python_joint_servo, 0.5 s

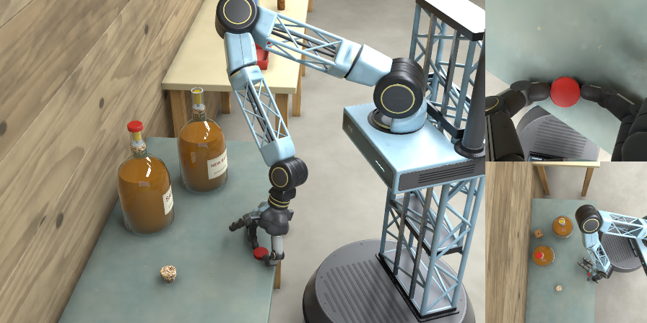R joints 32 65 48 141 48 -51 20, 511 107 6, 33 4 -94, 22 -98 4, 41, tips 0 -34 157, 30 121 160, 0 30 159, -30 123 159. Torso joints 481. Camera 864 1389 1254, -20 -80 -57, -96 26 -3
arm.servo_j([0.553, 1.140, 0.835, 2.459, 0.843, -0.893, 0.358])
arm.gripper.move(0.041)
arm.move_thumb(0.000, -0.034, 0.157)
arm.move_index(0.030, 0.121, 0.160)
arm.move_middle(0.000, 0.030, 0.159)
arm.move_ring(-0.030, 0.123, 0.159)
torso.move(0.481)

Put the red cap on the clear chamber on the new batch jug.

arm.servo_j([0.563, 1.145, 0.835, 2.460, 0.830, -0.886, 0.360])
arm.gripper.move(0.024)
arm.move_thumb(0.000, -0.028, 0.157)
arm.move_index(0.030, 0.106, 0.170)
arm.move_middle(0.000, 0.022, 0.158)
arm.move_ring(-0.030, 0.109, 0.170)
